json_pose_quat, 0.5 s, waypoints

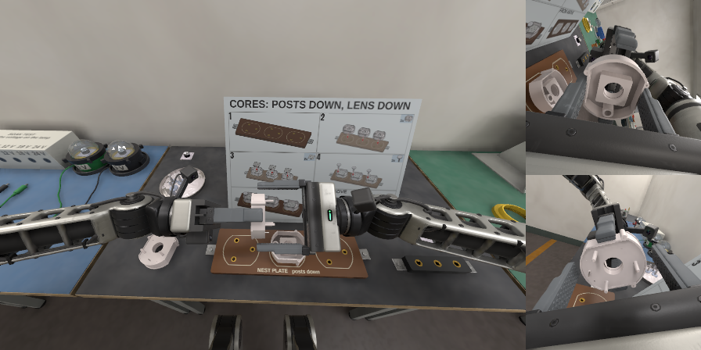R 284 -2 949, 0 100 0, 86 0 50, 93. L 284 12 948, 1 -100 0, -50 0 86, 60. Base. Head 0 46. Camera 121 0 1218, 70 0 -72, 0 -100 0
{"right": {"position": [0.284, -0.002, 0.949], "rotation": [0.353, -0.352, -0.611, -0.615], "gripper": 0.093}, "left": {"position": [0.284, 0.012, 0.948], "rotation": [0.683, 0.683, -0.182, 0.186], "gripper": 0.060}, "base": [0.000, 0.000, 0.000], "head": [0.001, 0.799]}

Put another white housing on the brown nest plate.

{"right": {"position": [0.284, -0.019, 0.949], "rotation": [0.353, -0.353, -0.611, -0.615]}, "left": {"position": [0.284, 0.018, 0.947], "rotation": [0.678, 0.686, -0.187, 0.187], "gripper": 0.050}}
